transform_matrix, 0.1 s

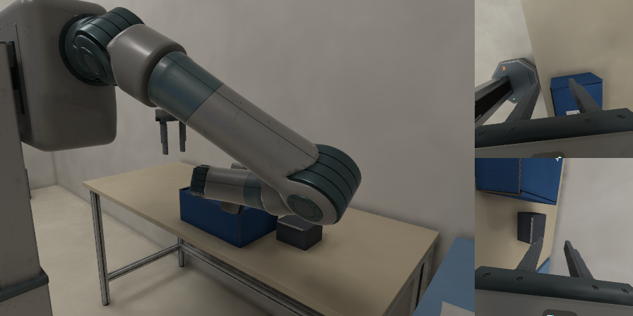R 503 -257 205, 93 -1 -37, 37 0 93, 49. L 506 221 274, -1 0 -100, 100 -2 -1, 70. Base. Camera -210 -812 528, 70 67 -23, 69 -72 0
right matrix: 0.007 0.368 0.930 0.503 1.000 -0.004 -0.006 -0.257 0.002 0.930 -0.369 0.205; gripper: 0.049
left matrix: 0.015 1.000 -0.008 0.506 1.000 -0.015 -0.005 0.221 -0.005 -0.008 -1.000 0.274; gripper: 0.070
base: 0.000 0.000 0.000

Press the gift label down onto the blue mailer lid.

right matrix: 0.008 0.369 0.929 0.503 1.000 -0.006 -0.006 -0.257 0.003 0.929 -0.369 0.205
left matrix: 0.016 1.000 -0.010 0.506 1.000 -0.016 0.001 0.227 0.001 -0.010 -1.000 0.276
